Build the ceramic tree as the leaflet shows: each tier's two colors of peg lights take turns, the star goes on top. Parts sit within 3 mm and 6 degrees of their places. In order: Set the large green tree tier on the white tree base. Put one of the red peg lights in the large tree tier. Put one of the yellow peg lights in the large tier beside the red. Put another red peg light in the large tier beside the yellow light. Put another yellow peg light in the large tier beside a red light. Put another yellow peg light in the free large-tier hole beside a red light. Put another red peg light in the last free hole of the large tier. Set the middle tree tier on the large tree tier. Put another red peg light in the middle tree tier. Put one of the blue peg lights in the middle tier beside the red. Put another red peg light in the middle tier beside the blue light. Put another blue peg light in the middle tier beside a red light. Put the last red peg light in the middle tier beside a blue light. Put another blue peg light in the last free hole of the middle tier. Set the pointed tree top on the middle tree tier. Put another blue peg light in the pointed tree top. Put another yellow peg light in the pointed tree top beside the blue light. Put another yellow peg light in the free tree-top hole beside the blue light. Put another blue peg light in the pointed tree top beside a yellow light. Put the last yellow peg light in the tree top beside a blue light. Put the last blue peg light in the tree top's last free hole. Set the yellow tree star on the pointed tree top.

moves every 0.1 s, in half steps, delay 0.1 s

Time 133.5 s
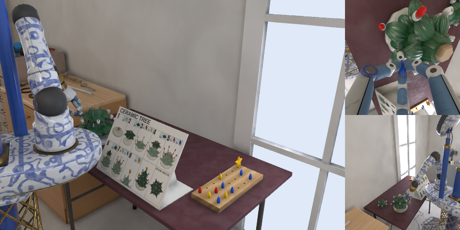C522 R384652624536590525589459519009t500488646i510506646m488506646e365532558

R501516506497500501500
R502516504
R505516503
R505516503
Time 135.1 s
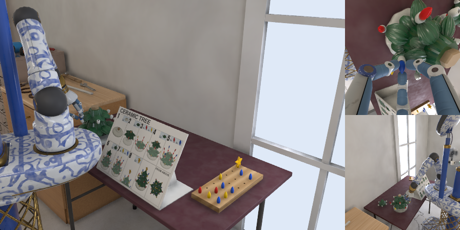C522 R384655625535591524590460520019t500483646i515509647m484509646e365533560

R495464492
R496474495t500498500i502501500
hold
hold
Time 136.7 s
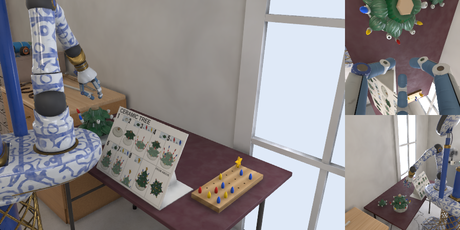C522 R413625616530593522591465522030t500477646i520512647m480511647e389518538

R598478453495500504500
R598484451495500504500
R597488448495500504500
R597492448495498504500
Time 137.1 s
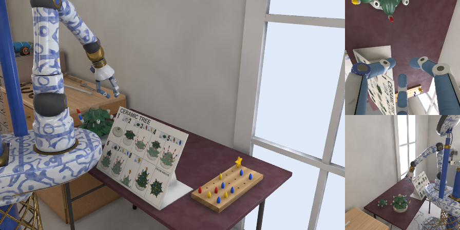C522 R434620606527594519592469523030t500477646i520512647m480511647e396516530

R597494448497498505500
R595498447497500505500
R595500444495500504500
R595502444495498504500
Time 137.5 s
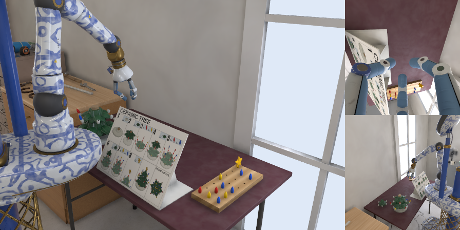C522 R456619594522596517593474525030t500477646i520512647m480511647e400516529

R595506444495498504500
R594510441495500504500
R594512441495500504500
R592514440494498506500e549520543
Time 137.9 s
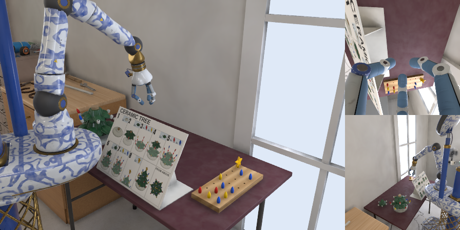C522 R476620582519597514594478526030t500477646i520512647m480511647e406518535

R590516441494498506500e555526540
R590518441495498504500e563528531
R589522438497500505500e570532523
R589526438497500505500
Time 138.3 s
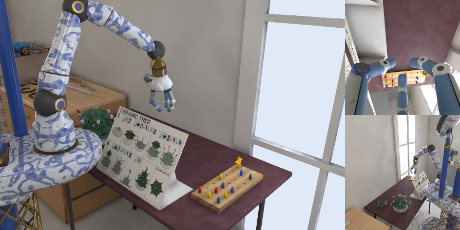C522 R496624569514598510595484528030t500477646i520512647m480511647e419524543

R586530439495498504500
R583532436496498502500
R581534435498500503500
R579538434498500503500
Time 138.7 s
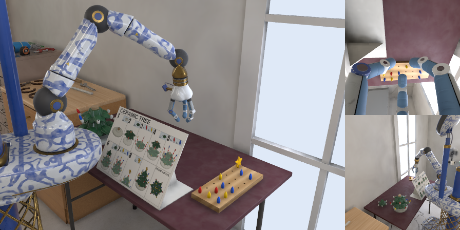C522 R516630556510599507595489529030t500477646i520512647m480511647e437533546

R577544435496500502500
R572550434496500502500
R569554435496500502500
R564562436496498502500
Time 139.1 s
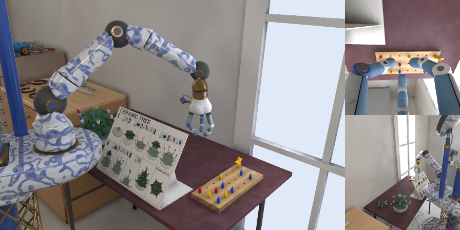C522 R532640541506600505595493530030t500477646i520512647m480511647e454546542

R555568435498498503500
R545574436498500503500e553580469
R536582440497500501500
R522588447497500501500
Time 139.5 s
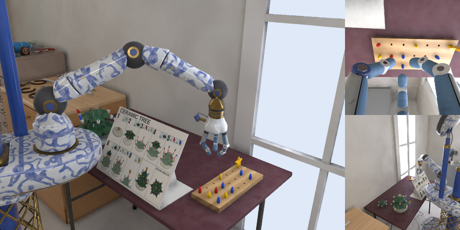C522 R545655527502600503595497531030t500477646i520512647m480511647e468564535

R508586453497500501500
R496576465497500501500
R489560476
R490542486
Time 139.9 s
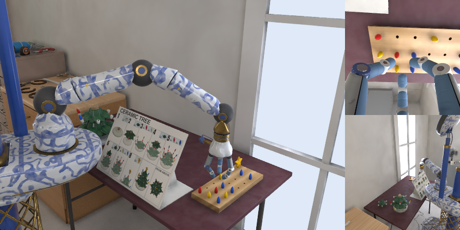C522 R547673517500600501595499531030t500477646i520512647m480511647e474577529

R491526492500500500500
R495512497
hold
hold
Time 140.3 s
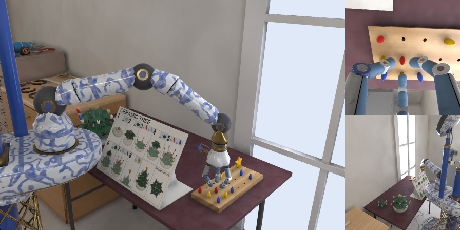C522 R546680514500600501595500531030t500477646i520512647m480511647e475579528

hold
R502516501498500499500t500505500i495497500m504498500
R503532499
R501536498m504498500
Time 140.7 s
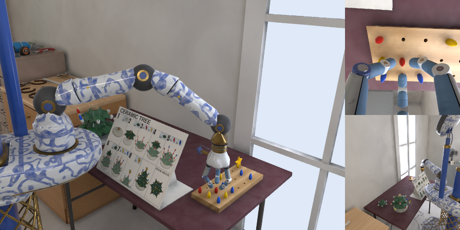C522 R546683514501600500595499531024t500480647i517510647m482510647e476582528

R498526499t500505500i495497500m504497500
R498514499t500505500i495497500m504497500
Ri495497500m504497500
Rt500505500i495497500m505498500
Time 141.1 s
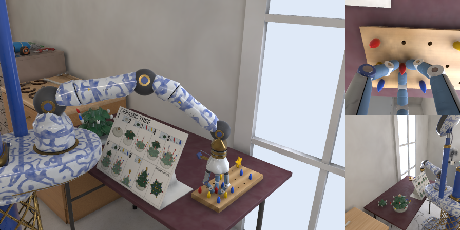C522 R546687514501600500595499531014t500485647i512507647m486508647e476584528

Rt500505500i497498500m505498500
Rt500501500i498498499m501499500
R500498500t500503498i493496496m505497497
R500492500t500506496i489493493m509494494
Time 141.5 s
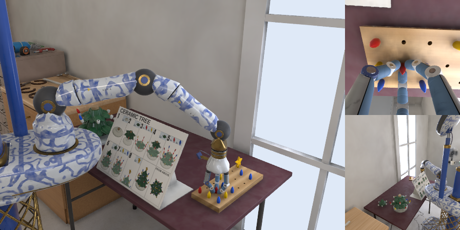C522 R546687514501600500595499531011t500486647i511506648m488507647e476584528

R500482500i491495494m508496495
R500466500i492495495
R500454500
R500466500
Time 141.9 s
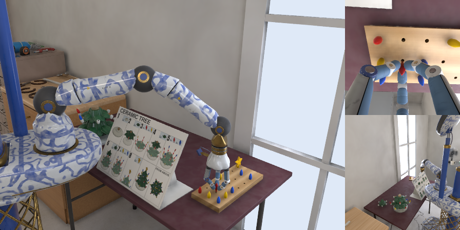C522 R546682514501600500595499531009t500487646i510506647m489506646e476581528

hold
hold
hold
R506488509
R513476520
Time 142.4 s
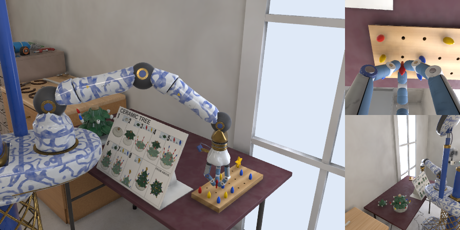C522 R546679514501600500595499531009t500487646i510506647m489506646e475579528

R509462534
R499450547502500501500
R483442560503500502500
R468438570504500500500e468440546
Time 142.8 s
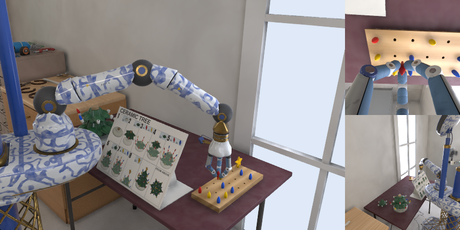C522 R547671521501600501595499531009t500487646i510506647m489506646e473575531

R454438573504500500500
R446442570503500502500
R442446570504500505500t500507496i491494495m508495495
R437448569504500505500t500508496i490494494m510494495
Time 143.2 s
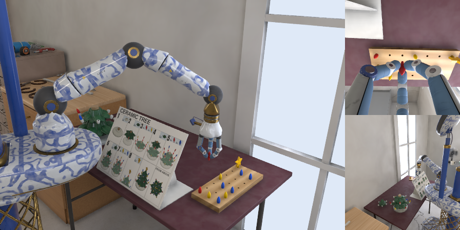C522 R536657538500600504595499531009t500487646i510506647m489506646e462557543

R436450568505500503500i489493494
R432454566505500503500m510494495
R429456567507500504500
R428458568507500504500m510494494
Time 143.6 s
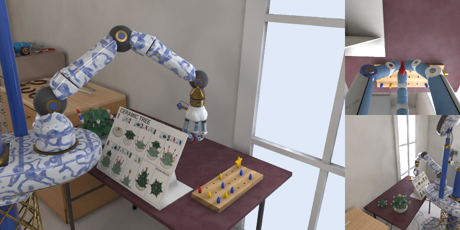C522 R522646553498600508595499531009t500487646i510506647m489506646e449544547

R428460566505500503500
R426462564505500503500e441460515
R424464563507498504500
R424466563507498504500
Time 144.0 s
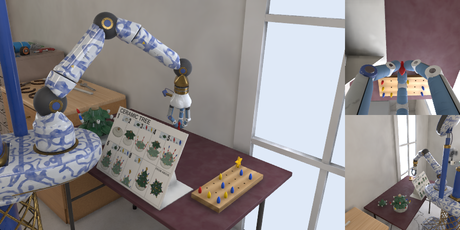C522 R507639566497599512595499531008t500487646i510506647m489506646e439537549

R423468562507500504500
R420470563507500504500t500507497i491494495m508496496
R420472563505500503500t500508496i490494494m509495495
R419474560505500503500t500509496i489493494m510495495
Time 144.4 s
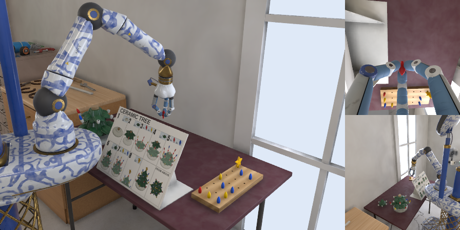C522 R490632580495598517595500531009t500487646i510506647m489506646e427529548

R418478559507500504500t500506497i493495496m506496496
R417480561507500504500
R415482560505500503500i492495496m507496496
R413486559505500503500
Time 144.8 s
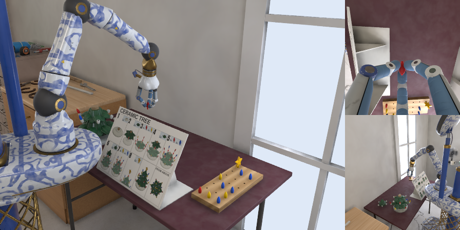C522 R469626595493597521595500531009t500487646i510506647m489506646e414523545

R413492556507500504500
R411496555507500504500
R410502552505500503500
R409508551506500502500
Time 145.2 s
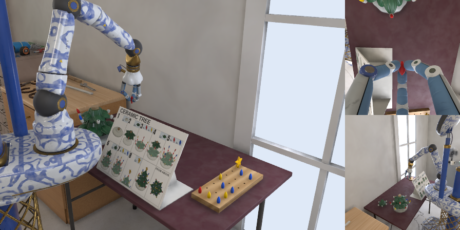C522 R452625606491596525595501531009t500487646i510506647m489506646e408521543

R408518548506498502500
R410526545505500503500
R413538537505500503500t500507497i492494495e479504522
R415550529505500503500t500508496i491494494m509495495e480508528
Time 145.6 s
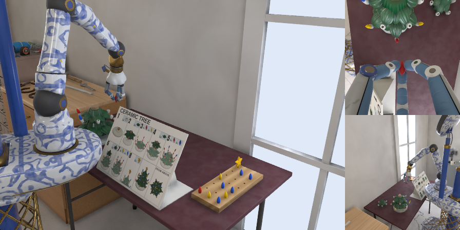C522 R432628616490595528595501531009t500487646i510506647m489506646e403520544

R424562518t500509496i489493494m510494495
R437570510504500500500i490493494
R455566500
R470556495503500502500
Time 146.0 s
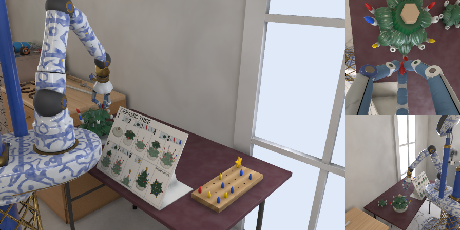C522 R415642621489595531595501531009t500487646i510506647m489506646e400523551

R481540493
R490524494
R495512497t500507496i491494495m508495496
Rt500506497i493495496m506496497
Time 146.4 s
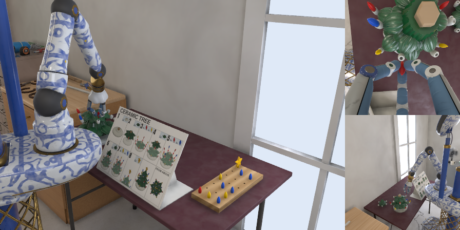C522 R410651620488594532595502531009t500487646i510506647m489506646e403526556

hold
hold
hold
hold
R499506502
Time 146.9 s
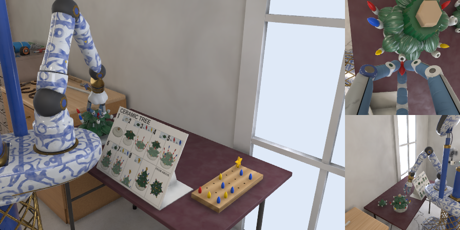C522 R410651620488594532595502531009t500487646i510506647m489506646e403526556

R497514505
R498516506
R498516506
R497516505
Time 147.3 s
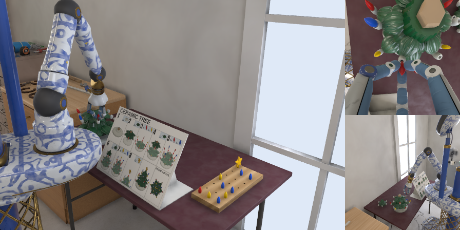C522 R410655621488594532595502531009t500487646i510506647m489506646e405528559

R498516503
R499510502
hold
hold
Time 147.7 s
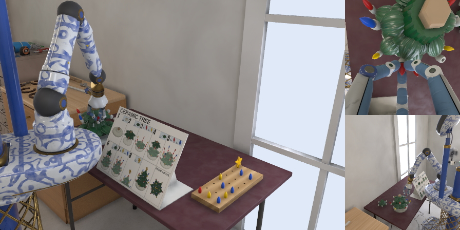C522 R409657622488594532595502531009t500487646i510506647m488506646e406529561

R500498500t500505498i495496497m505497497
Rt500502499i498499499m502499499
R500496500t500499500i501500500m499500500
R501496498t500499500i501501500m499501500
R501496498t500498500i502501500m498501500
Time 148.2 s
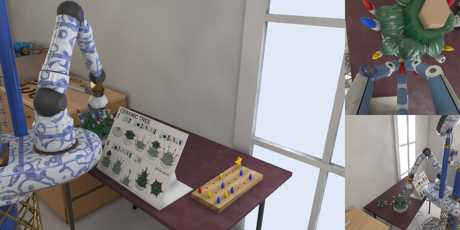C522 R409657622488594532595502531011t500486646i511506647m488506646e406529561

R501494498t500498500i502501500m498501500
R502488497t500494500i506503500m495503500
R502480494t500493500i508504500m494504500
R504470490
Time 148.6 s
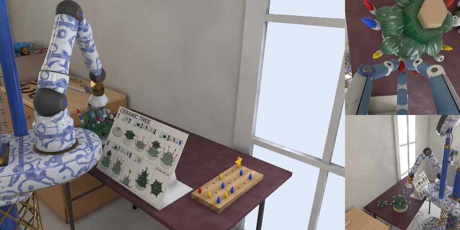C522 R410655621488594532595502531016t500483647i513508647m486508647e405528559

R505458492
R517448499498500499500
R532440506498500496500t500499500m499501500
R550432503
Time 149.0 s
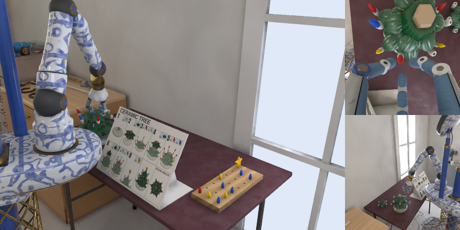C522 R411646620488594532595501531029t500478647i520511647m481511647e401524553

R568424498497500498500
R583432484495502497500
R590446474495502497500
R593462465495502497500
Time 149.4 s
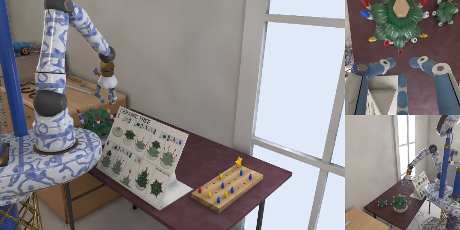C522 R428630618491595530595500530030t500477647i520511647m480511647e402520544

R596476457495502497500
R596488449493500496500
R594494446494502494500e520504506
R593502443494502494500e522506509
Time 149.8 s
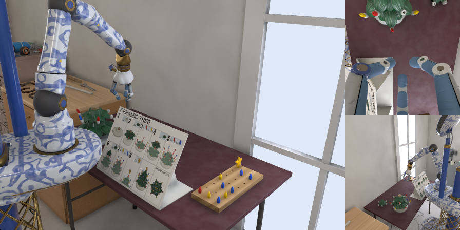C522 R446625610493596526595499530030t500477647i520511647m480511647e406520543

R591510442493502496500e529510511
R591514439493502496500e535514512
R589518438494502494500e536514514
R586520439494502494500
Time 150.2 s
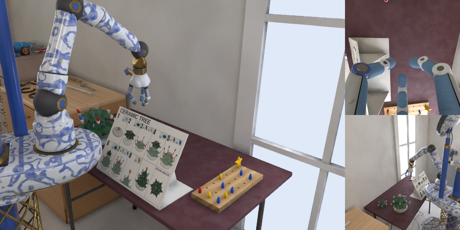C522 R467627597496597522596497529030t500477647i520511647m480511647e412522545

R585524438494502494500
R586526436494502494500
R584528435494502494500
R581532435494502494500
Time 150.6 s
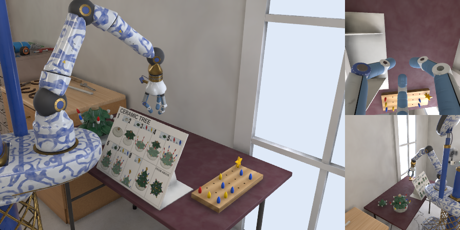C522 R486632583500598519596494528030t500477647i520511647m480511647e422527548

R579534434493502493500
R579534434493502493500
R579536434494502494500
R579538434494502494500e558542501
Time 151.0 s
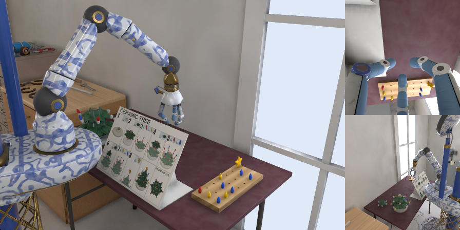C522 R504639569504599514596492527030t500477647i520511647m480511647e434533549

R577540435494502494500e557544500
R575540434494502494500
R575542434494502494500
R575544434495502492500
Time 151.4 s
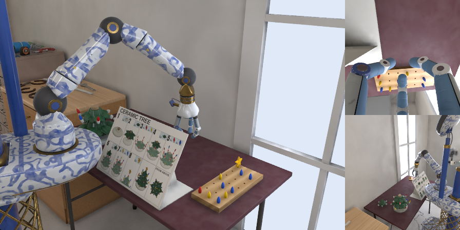C522 R524649553508599509596490526030t500477647i520511647m480511647e451546547

R573546433495502492500
R572546434494502494500
R572548434496502495500
R571550433496500495500
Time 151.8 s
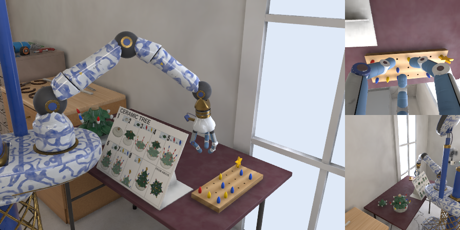C522 R538658540511599505596488525030t500477647i520511647m480511647e461556543

R568550434497500493500
R564552436497502493500
R560552439496502495500
R548548447
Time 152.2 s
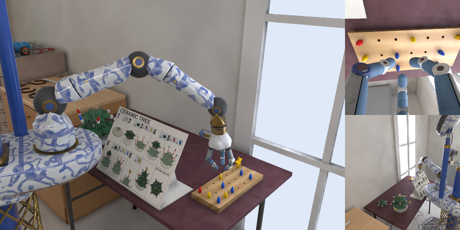C522 R553669525514599503596486525030t500477647i520511647m480511647e472572534

R536540459499500494500
R520530472
R508520484
R502510494
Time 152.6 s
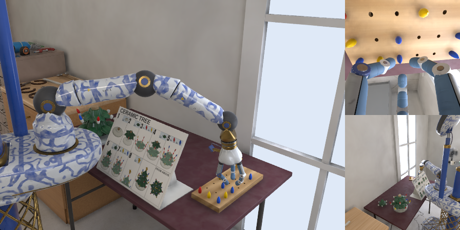C522 R561678515516599501596484525030t500477647i520511647m480511647e477586526

hold
hold
hold
hold
R500518500t500503500i497499500m502499500
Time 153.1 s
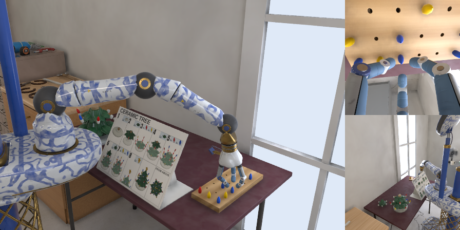C522 R561680515517599501596484525030t500477647i520511647m480511647e477587525

R502536501497502501500t500505500i495497500m504498500
R500536500
R500526500t500505500i495497500m504498500
R498514499t500505500i495497500m504497500
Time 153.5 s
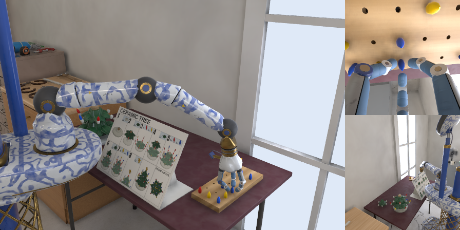C522 R562685515516599500596484524023t500481647i517509647m483510647e478591525

Rt500505500i495497500m504497500
Rt500505500i494497499m504497500
Rt500505500i494497499m505498500
Rt500499500i499500499m505498500
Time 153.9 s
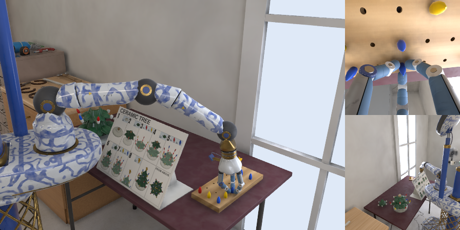C522 R562687515516599500596484524011t500487647i511506647m487507647e478592525

Rt500502499i496498498m504498498
Rt500506497i492495495m507496495
R500500500t500507497i490494495m507496495
R500492500i491495495
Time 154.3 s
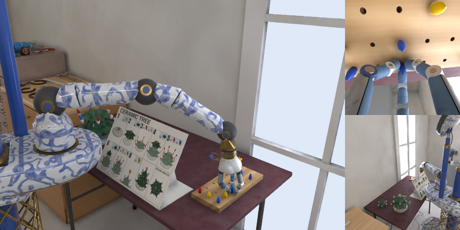C522 R562687515516599500596484524010t500487647i511506647m489506646e478592525

R500482500
R500464500
R500454500t500506497e496472510
R500468500
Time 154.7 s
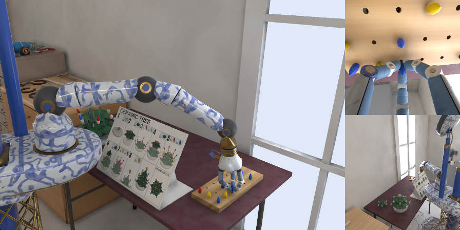C522 R562683515516599500596484524009t500487647i510506647m488506646e477589525

R500488500
hold
hold
R501486510
